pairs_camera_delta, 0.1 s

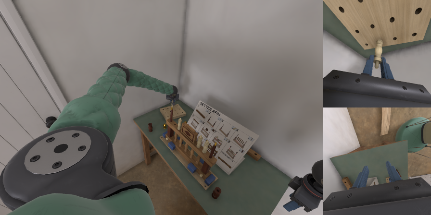R 488 356 502, 1 79 62, -82 36 -45, 50. L 106 -62 1269, 9 35 93, -98 -10 14, 21. Base. Camera 834, -1 -79 -62

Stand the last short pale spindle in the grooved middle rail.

R: position x=+0 y=+0 z=+0 | L: position x=+0 y=-11 z=-9 rotation rx=+0.1 ry=+0.0 rz=+0.0 grip=-20 | base forward=+0 left=+0 turn_left=+0.0
